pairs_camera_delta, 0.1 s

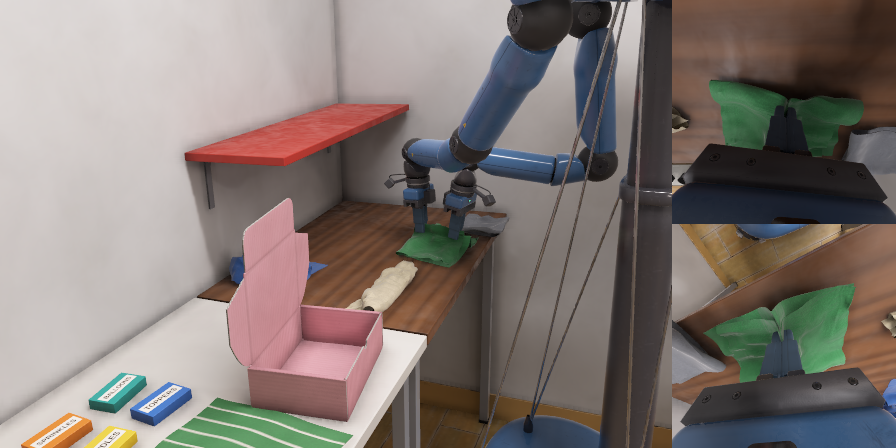R 331 27 1771, -9 91 40, -61 27 -74, 3. L 246 11 1836, 10 96 27, 61 -27 74, 4. Base. Camera 642, -5 -95 -31

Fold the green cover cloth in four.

R: position x=-1 y=-19 z=-6 rotation rx=+0.0 ry=-0.5 rz=-0.2 grip=-3 | L: position x=-1 y=-18 z=-6 rotation rx=-0.1 ry=-0.7 rz=-0.2 grip=-4
